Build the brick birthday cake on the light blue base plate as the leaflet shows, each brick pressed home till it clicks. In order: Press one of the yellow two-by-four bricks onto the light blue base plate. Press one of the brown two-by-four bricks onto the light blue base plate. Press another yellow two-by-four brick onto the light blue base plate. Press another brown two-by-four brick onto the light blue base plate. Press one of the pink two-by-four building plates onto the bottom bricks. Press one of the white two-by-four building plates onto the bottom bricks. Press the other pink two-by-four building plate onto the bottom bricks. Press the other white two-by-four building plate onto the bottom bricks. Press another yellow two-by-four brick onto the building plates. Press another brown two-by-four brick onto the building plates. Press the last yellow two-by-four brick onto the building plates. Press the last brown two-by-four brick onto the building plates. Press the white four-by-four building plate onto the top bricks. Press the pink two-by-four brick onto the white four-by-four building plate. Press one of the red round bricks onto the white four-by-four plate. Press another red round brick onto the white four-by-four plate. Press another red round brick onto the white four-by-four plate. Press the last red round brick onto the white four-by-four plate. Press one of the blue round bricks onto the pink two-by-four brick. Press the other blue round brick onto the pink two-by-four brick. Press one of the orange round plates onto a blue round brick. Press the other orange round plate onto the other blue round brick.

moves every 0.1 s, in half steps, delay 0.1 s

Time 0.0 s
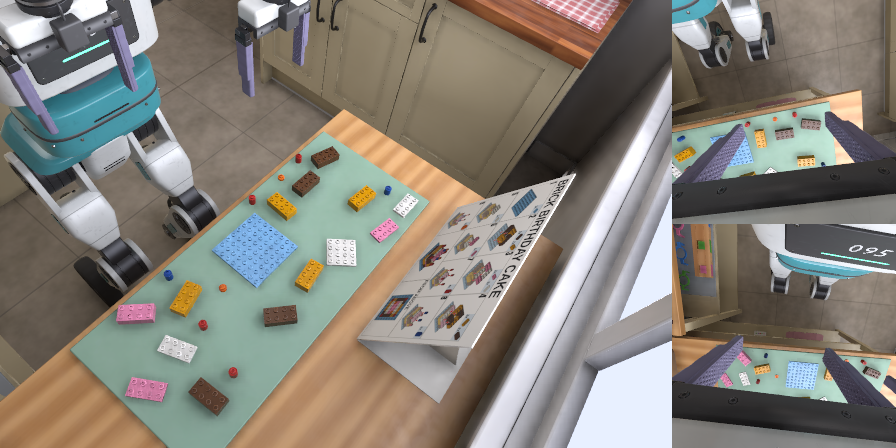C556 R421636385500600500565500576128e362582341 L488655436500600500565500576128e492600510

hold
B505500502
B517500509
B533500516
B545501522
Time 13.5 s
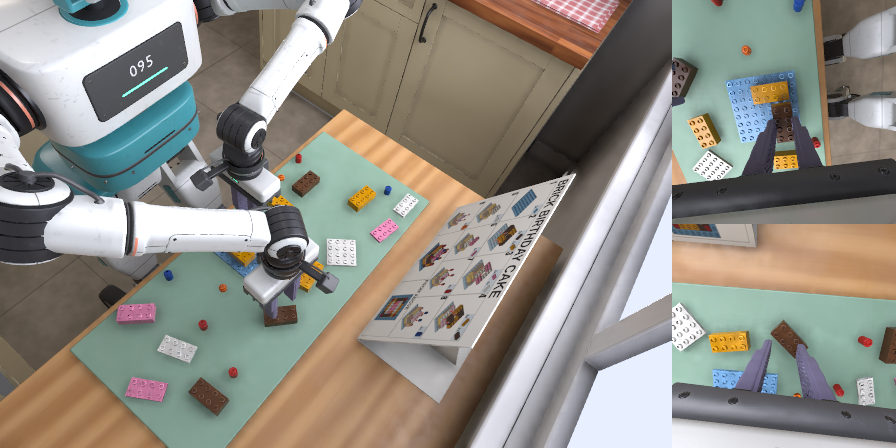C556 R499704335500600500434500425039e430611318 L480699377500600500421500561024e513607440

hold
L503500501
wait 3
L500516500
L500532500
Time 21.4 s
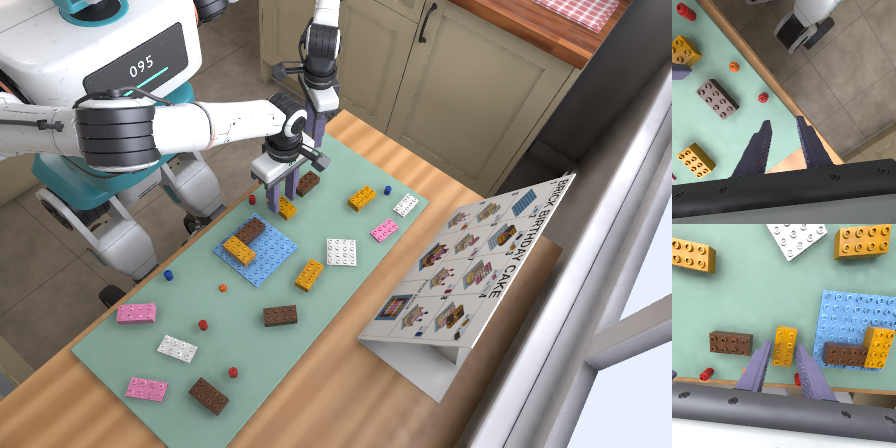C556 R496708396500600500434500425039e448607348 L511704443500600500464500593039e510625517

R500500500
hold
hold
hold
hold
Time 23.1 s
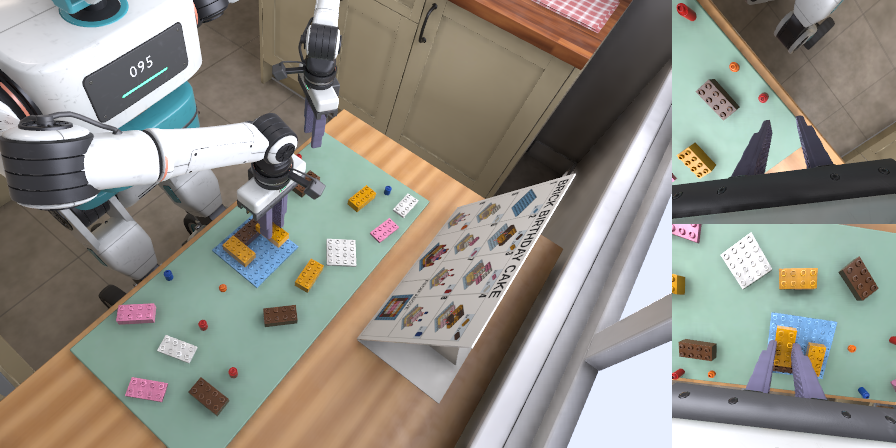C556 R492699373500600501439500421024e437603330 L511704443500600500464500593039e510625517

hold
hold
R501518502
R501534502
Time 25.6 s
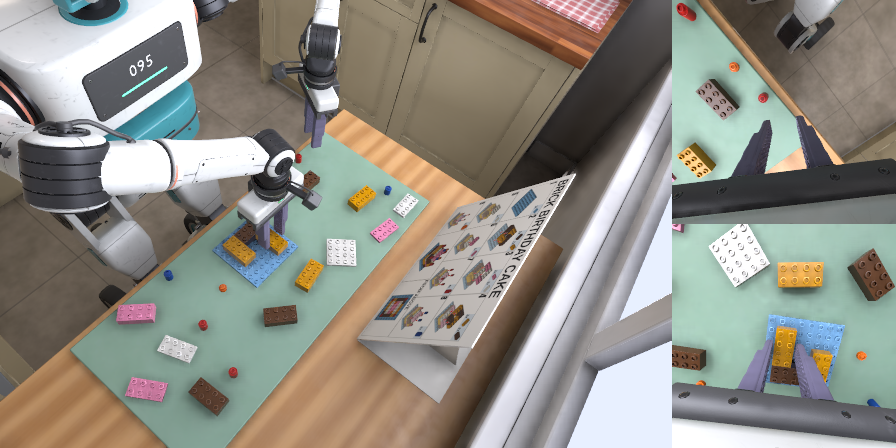C556 R492707373500600500439500421035e439605331 L511704443500600500464500593039e510624517

R496488493500498500500 L499496491500496500500
R489472483500494500504 L499494479500490500500
R473468458500490500500 L499494465500480500500
R457476430500486500500 L500496452500472500500
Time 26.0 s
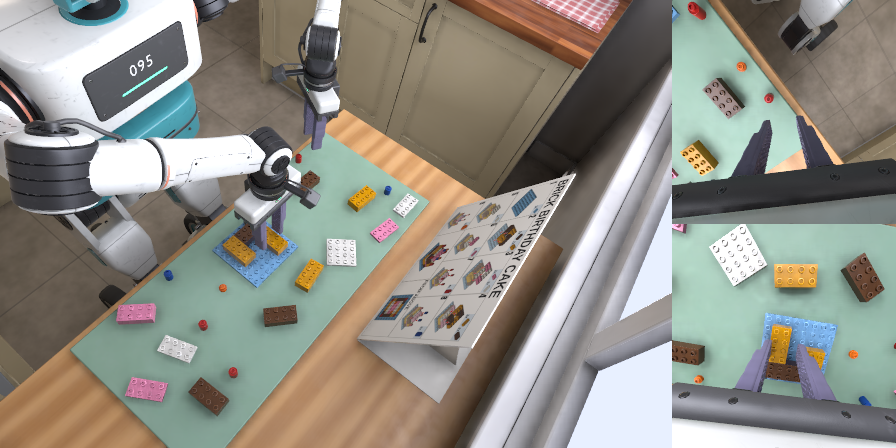C556 R490703370500600500441500419039e437604330 L510703440500600500458500591039e512623515

R448484415501484502500 L500498445500470500500
R447490413501484502500 L499500443500470500500
R447494413500484500500 L499502443500470500500
R447496413498484501500 L500502445500470500500
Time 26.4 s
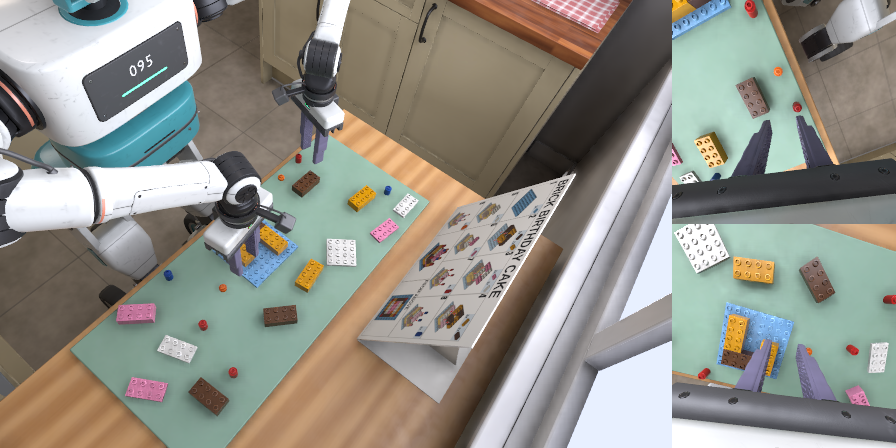C556 R477700349501600501453501412039e418602313 L511703426500600501436499577039e519618498

R449498421498484501500e432504461 L499502451498472501500e510484446
R457502433498486501500e440504470 L499504458497476499500
R470502453501490502500e457510478 L499504469499482498500
R483502470e476514485 L500504481500490500500
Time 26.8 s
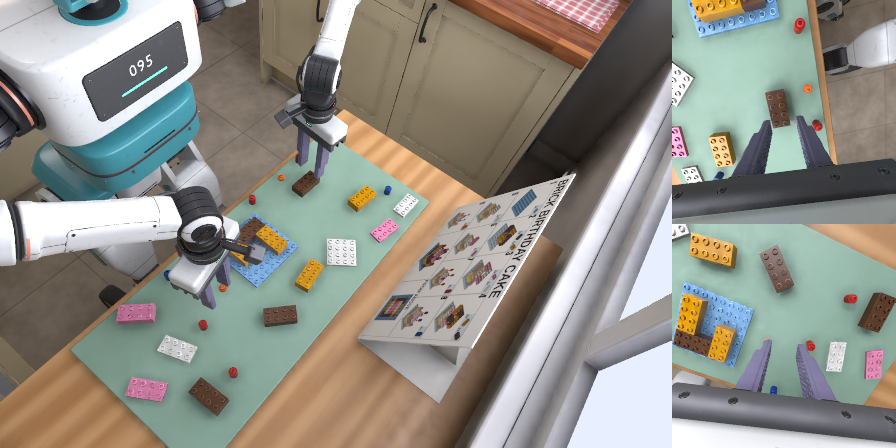C556 R468700335500600501462501408039e405604306 L510704417500600501423500564039e521615488

R491502487498498501500e490512492
hold
hold
hold
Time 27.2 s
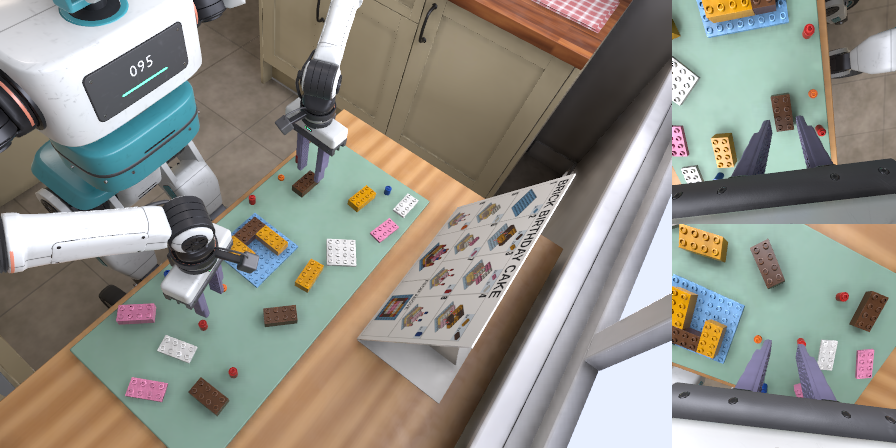C556 R467700333500600500463500407039e403605305 L510704416500600500422500563039e521615487

L500510500
L500518500
L500520500
L500516500
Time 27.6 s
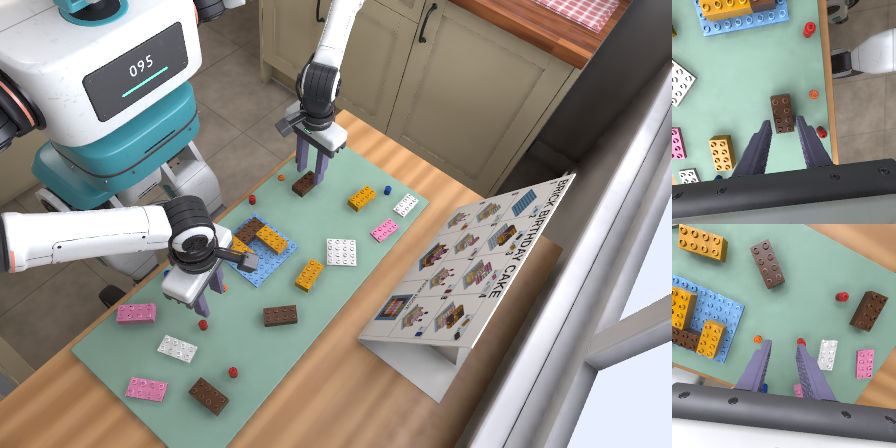C556 R467700333500600500463500407039e403605305 L510707416500600500422500563039e522616486

L500510500
L500506500
hold
hold
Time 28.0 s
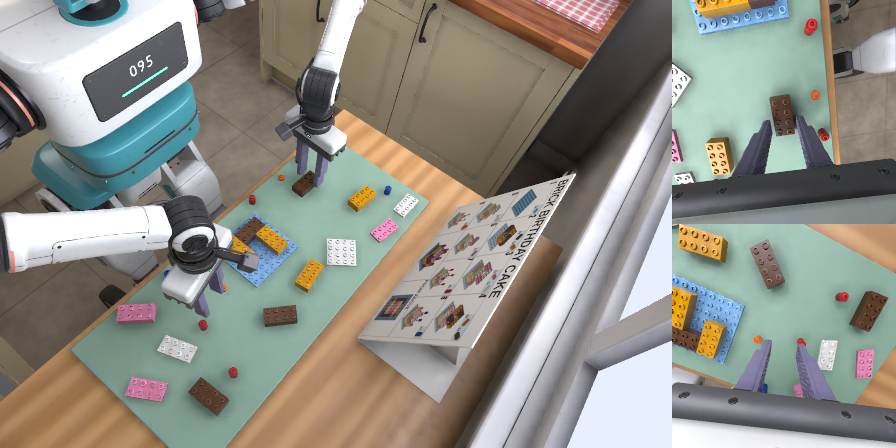C556 R467700333500600500463500407039e403605305 L510708416500600500422500563039e522617486

L500500500500500500460
hold
hold
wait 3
R499500498 L501498497
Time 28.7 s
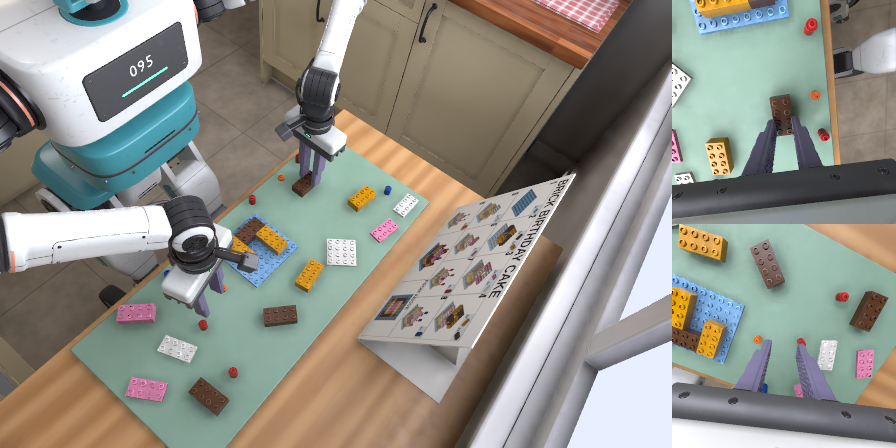C556 R467700333500600500463500407039e403605305 L510708416500600500422500563024e522617486

R492498484500498500500 L496486486
R480498465500494500500 L488474470
R465500446500488500500e445530473 L476470444500498500500
R456504431500486500500e431538470 L468470421
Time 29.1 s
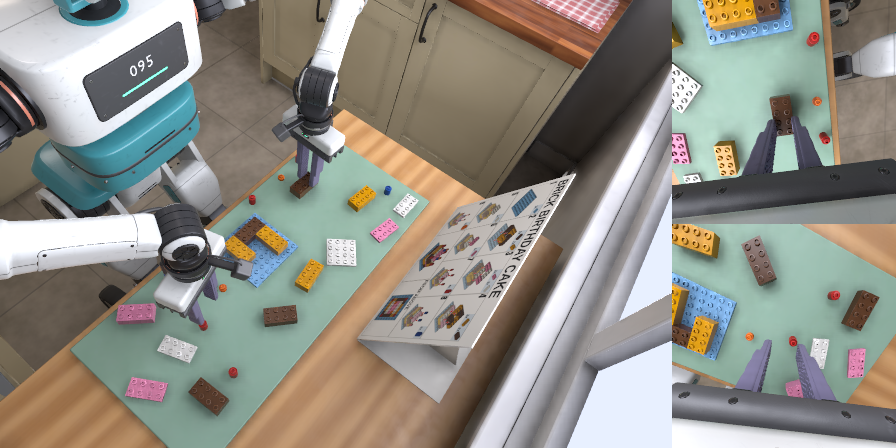C556 R464700328500600500466500406039e400606303 L509705411500600500422500563024e522615483

R452508421500486500500e428534477 L465470408
R452508421500486500500e430544480 L464472407
R453510423500486500500 L464476407
R452512426498486501500 L463480405
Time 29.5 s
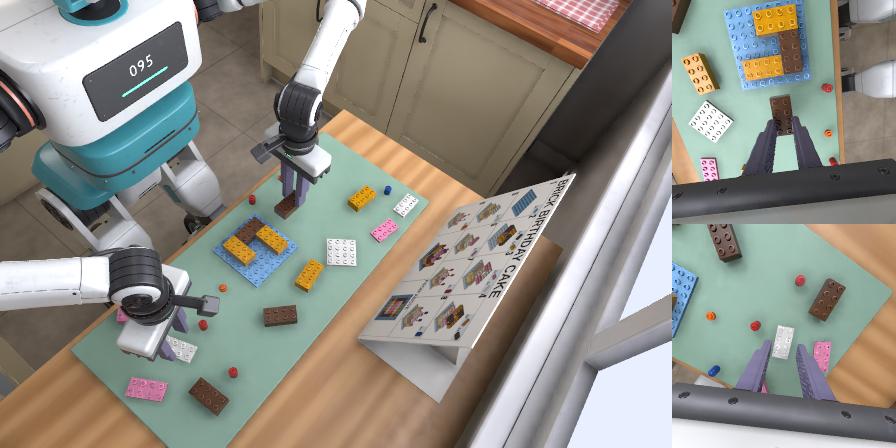C556 R452701309500600501478501403039e380617297 L500698389500600501422499562024e520611458

R457510433498486501500 L461486406497498499500
R465510442500488500500 L464490407
R475508461500492500500 L468500416e465502420
R486506478 L473512432
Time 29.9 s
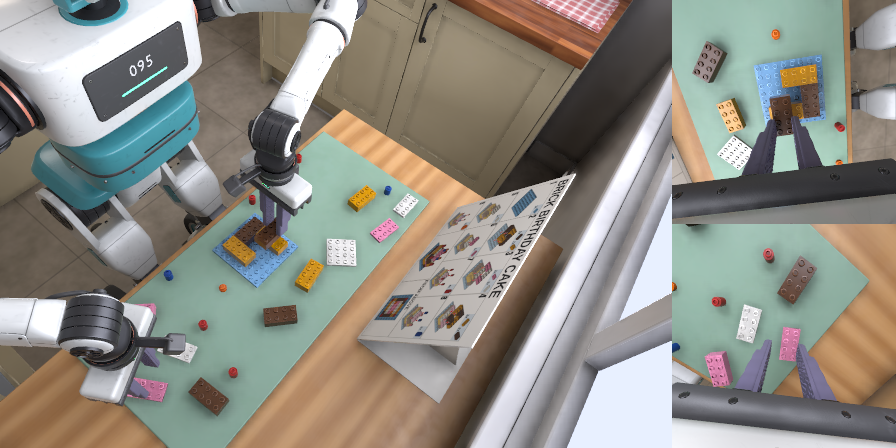C556 R445704297500600501486501401039e371621297 L492696369500600501421500562024e514611438

R495502492498498501500 L485516458
L494516483
L500510496
hold
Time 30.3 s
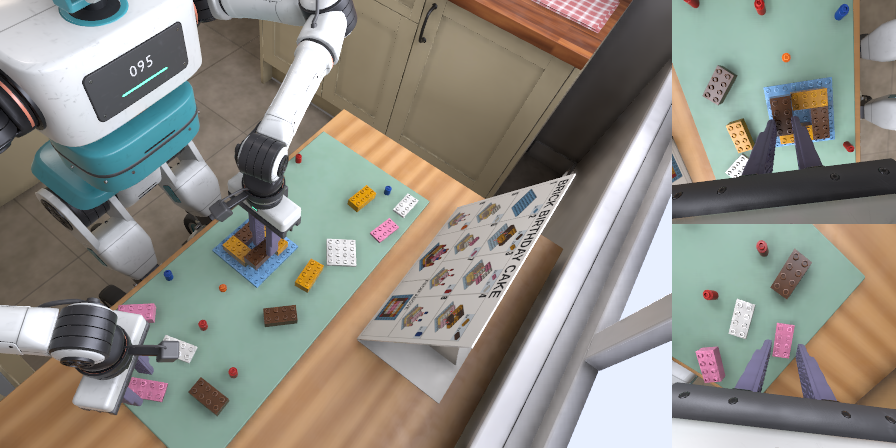C556 R444704295500600500487500401039e370622297 L490699363500600500421500562024e511613433

hold
L500518500500500500507
R502502499 L501534502
R503512501 L499532503
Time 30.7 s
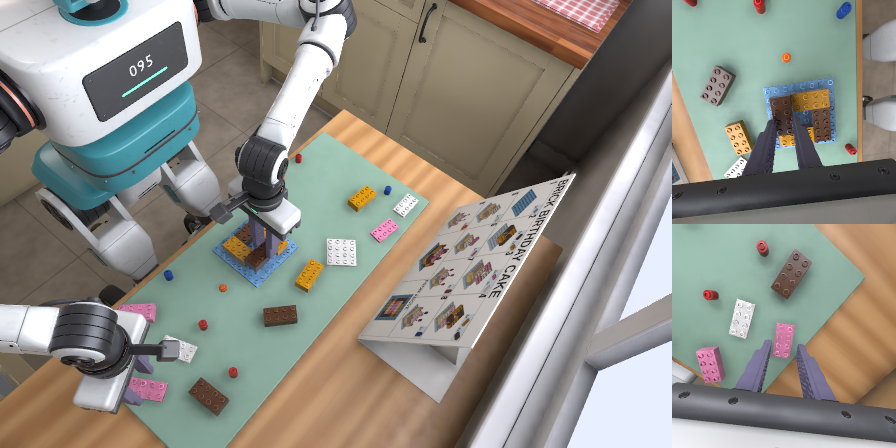C556 R444704295500600500487500401039e370622297 L490702363500600500421500562024e511614432

R501522502 L500522504
R499526503 L500518504502500499500
R501526502 L499520503
R500522500 L500530500503500498500
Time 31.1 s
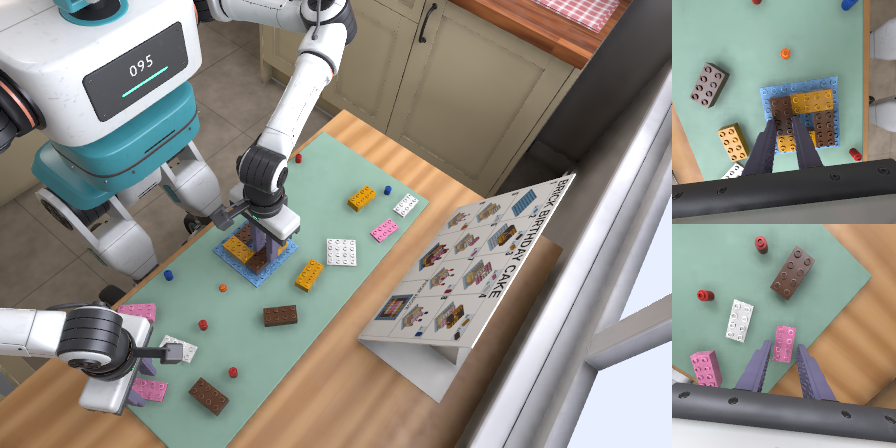C556 R444709296500600500487500401039e372623296 L490706364501600500421501562025e512617432

R501516497 L500540500505500497500
R502510499 L500520500502500499500
L500506500498500504500
R502502499 L500502500
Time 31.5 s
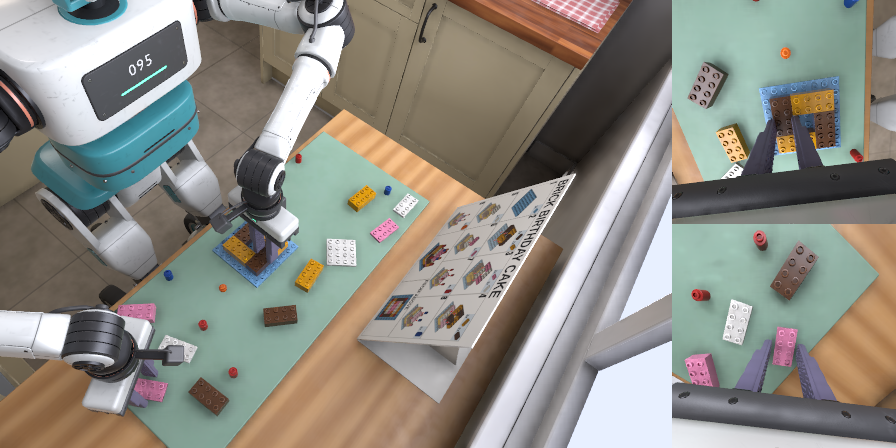C556 R444712296500600500487500401039e372624296 L490707364501600501421500562025e512617431

hold
L500502500498500501500
hold
hold
